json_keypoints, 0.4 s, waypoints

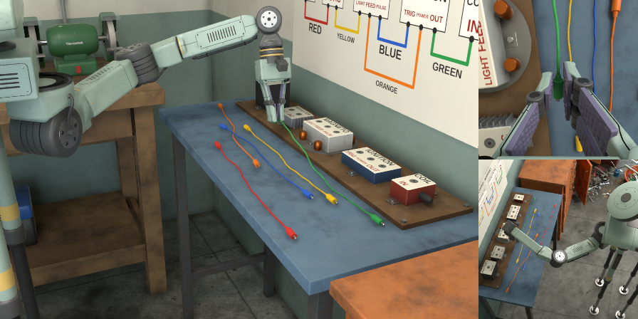R 797 116 85, -2 -30 -95, -100 5 1, 11. Base. Camera 270 -1101 542, 30 86 -41, 94 -33 -1
{"arm": {"points": [800.1, 151.5, 199.1, 813.2, 114.8, 84.4, 781.8, 116.5, 84.6]}, "base": [0.0, 0.0, 0.000]}

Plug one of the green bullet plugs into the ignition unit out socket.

{"arm": {"points": [799.1, 196.9, 217.3, 808.8, 113.8, 130.7, 788.9, 114.7, 129.9]}, "base": [0.0, -0.1, 0.000]}
